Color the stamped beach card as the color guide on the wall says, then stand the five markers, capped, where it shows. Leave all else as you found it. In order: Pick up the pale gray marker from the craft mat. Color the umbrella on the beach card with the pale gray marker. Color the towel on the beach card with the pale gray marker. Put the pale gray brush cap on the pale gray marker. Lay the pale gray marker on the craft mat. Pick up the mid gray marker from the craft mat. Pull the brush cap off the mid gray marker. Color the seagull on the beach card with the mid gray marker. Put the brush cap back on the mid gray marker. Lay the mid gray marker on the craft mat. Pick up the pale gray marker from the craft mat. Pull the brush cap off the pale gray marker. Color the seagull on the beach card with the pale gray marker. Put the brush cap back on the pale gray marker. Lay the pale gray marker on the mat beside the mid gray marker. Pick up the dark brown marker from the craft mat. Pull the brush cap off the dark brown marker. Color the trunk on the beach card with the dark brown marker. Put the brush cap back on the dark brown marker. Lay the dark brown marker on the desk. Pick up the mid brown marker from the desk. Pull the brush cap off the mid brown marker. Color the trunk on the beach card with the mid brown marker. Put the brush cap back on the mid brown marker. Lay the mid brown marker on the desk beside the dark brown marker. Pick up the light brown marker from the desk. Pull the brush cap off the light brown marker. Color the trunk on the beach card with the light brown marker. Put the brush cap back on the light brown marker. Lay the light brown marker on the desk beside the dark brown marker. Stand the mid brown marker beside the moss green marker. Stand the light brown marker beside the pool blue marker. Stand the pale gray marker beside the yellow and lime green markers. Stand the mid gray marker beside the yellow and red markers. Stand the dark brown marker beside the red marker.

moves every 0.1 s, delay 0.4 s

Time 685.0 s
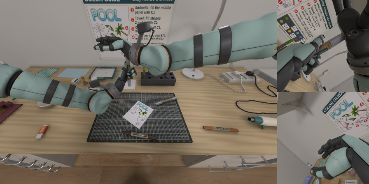C544 R469525329401497486486499599032t513517604i520562605m505562605e574504276 L503548326593463496496501400000t554419566i519462548m504463545e411520279 E500523

R501505499499500505500
hold
hold
hold
R501505499
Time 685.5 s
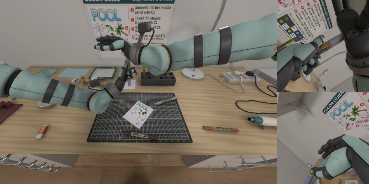C544 R469525329401497485485498599032t513517604i520562605m505562605e574504276 L503547327593463496496501400000t553419566i519462548m504463545e411520279 E500523

R501506499499499507500 L501494498502499504500
hold
L502493499501500504500
hold
hold
hold
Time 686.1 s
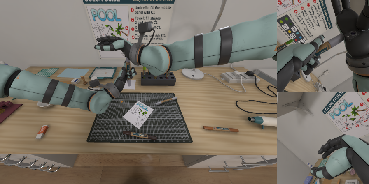C544 R469525329401497485485499599032t513517604i520562605m505562605e574504276 L503547326593463496496501400000t553419566i519462548m504463545e411520279 E500523

R500504498500500504500 L501496498501500502500
R498502498500500501500 L500499498501500501500
R498500497500499500500 L500503499500500501500
R499499498500500500500 L500507499500500501500
R504498499500500501500 L500510499
R511497498 L500509499
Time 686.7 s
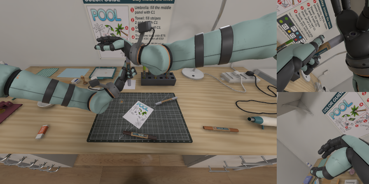C544 R469525329401498486486499599032t513517604i520562605m505562605e574503276 L503547326593463496496501400000t553419566i519462548m504463545e411520279 E500523

R522498499 L500505499499499500500
R532498500
R539497500e535513494 L501500499500500500500
R540499500e535514492
R531507499e527517496
